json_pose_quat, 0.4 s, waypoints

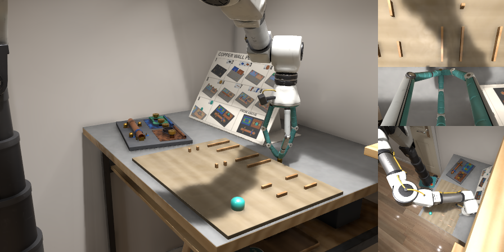R 604 -457 25, 0 0 -100, 71 70 0, 0, tips 0 -5 199, 5 3 199, -5 3 199. Base. Camera -274 -927 406, 69 66 -29, 69 -73 -1
{"arm": {"position": [0.604, -0.457, 0.025], "rotation": [0.002, -0.386, -0.923, 0.001], "gripper": 0.000, "thumb": [0.000, -0.005, 0.199], "index": [0.005, 0.003, 0.199], "middle": [-0.005, 0.003, 0.199]}, "base": [0.000, 0.000, 0.000]}

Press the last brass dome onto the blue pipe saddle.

{"arm": {"position": [0.610, -0.459, 0.028], "rotation": [0.001, -0.386, -0.923, 0.001], "thumb": [0.000, -0.003, 0.198], "index": [0.001, 0.001, 0.197], "middle": [0.000, 0.000, 0.197]}}
